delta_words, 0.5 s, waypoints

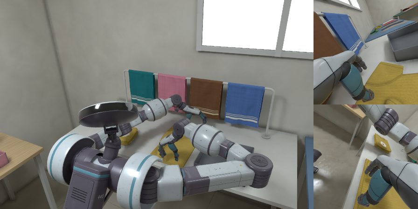R 37 947 1188, 13 99 -6, -78 13 61, 79, tips 21 8 153, 30 108 155, 6 108 155. L 259 946 1542, 22 97 -11, -97 22 3, 79, tips 21 -8 153, 30 -107 155, 6 -108 155. Base. Camera 1816, -2 44 90, 100 4 0

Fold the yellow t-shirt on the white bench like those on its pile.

R right 14 down 2 near 2 tipaway 1 tipleft 1 close 35t500519500i500482500m500481500 L right 15 near 20 tipaway 2 cw 3 tipleft 2 close 36t500481500i500519500m500519500 B500500500
